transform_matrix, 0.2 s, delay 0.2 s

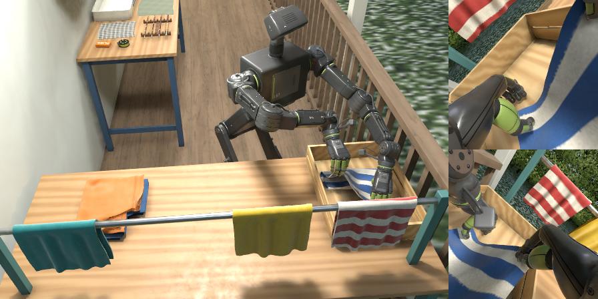R 547 -59 943, 27 -10 -96, 90 -32 28, 0, tips 13 44 125, 22 47 124, 3 52 127, -13 47 122, -28 49 110. L 665 23 829, -2 -6 -100, -65 76 -3, 45, tips 15 -17 124, 21 -77 125, 4 -77 125, -12 -78 122, -28 -80 109. Base. Camera 1287 -1077 2119, -64 40 -66, 55 84 -3
right matrix: 0.337 0.903 0.266 0.547 0.941 -0.321 -0.103 -0.059 -0.008 0.285 -0.959 0.943; gripper: 0.000; thumb: 0.013 0.044 0.125; index: 0.022 0.047 0.124; middle: 0.003 0.052 0.127; ring: -0.013 0.047 0.122; little: -0.028 0.049 0.110
left matrix: -0.761 -0.649 -0.021 0.665 -0.647 0.760 -0.061 0.023 0.055 -0.033 -0.998 0.829; gripper: 0.045; thumb: 0.015 -0.017 0.124; index: 0.021 -0.077 0.125; middle: 0.004 -0.077 0.125; ring: -0.012 -0.078 0.122; little: -0.028 -0.080 0.109
base: 0.000 0.000 0.000

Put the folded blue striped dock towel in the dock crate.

right matrix: 0.337 0.903 0.266 0.547 0.941 -0.320 -0.104 -0.059 -0.009 0.285 -0.958 0.943; thumb: 0.020 0.085 0.101; index: 0.018 0.026 0.113; middle: 0.005 0.036 0.118
left matrix: -0.760 -0.649 -0.021 0.664 -0.647 0.760 -0.061 0.023 0.056 -0.033 -0.998 0.823; index: 0.021 -0.078 0.125; ring: -0.012 -0.079 0.122
